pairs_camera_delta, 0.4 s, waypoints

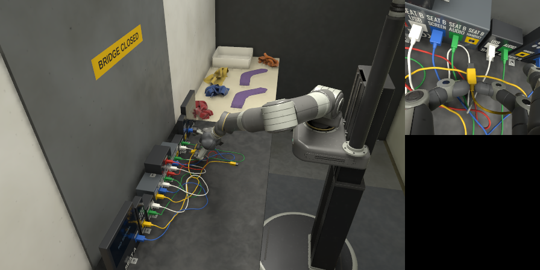R -27 77 1565, -50 48 72, 15 -77 62, 8, tips 0 -17 159, 30 95 176, 0 14 162, -30 94 176. Camera 1047, -3 -82 -58

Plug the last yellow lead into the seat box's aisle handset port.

position x=-10 y=+6 z=+6 rotation rx=-1.3 ry=-0.3 rz=+6.9 grip=-8 thumb thumb_x=+0 thumb_y=+21 thumb_z=-15 index index_x=+0 index_y=-2 index_z=+2 middle middle_x=+0 middle_y=-33 middle_z=-24 ring ring_x=+0 ring_y=-1 ring_z=+1
